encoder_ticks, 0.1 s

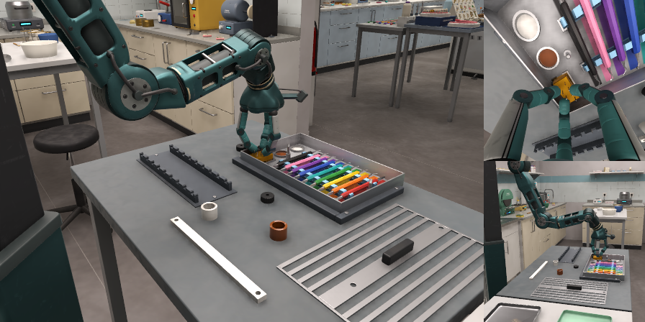R joints 41 17 88 19 -72 151, 442 -273 40, -2 2 -100, -98 22 2, 17, tips 0 -16 151, 17 10 153, -13 7 151. Torso joints 819. Base. Camera -418 -412 402, 89 19 -42, 20 -98 -2
2519,2245,3049,2265,1234,3764,17,0,-16,151,17,10,153,-13,7,151,819,0,0,2048

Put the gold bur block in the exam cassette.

2520,2243,3045,2267,1240,3761,2,0,-14,150,9,5,150,-10,5,150,819,0,0,2048
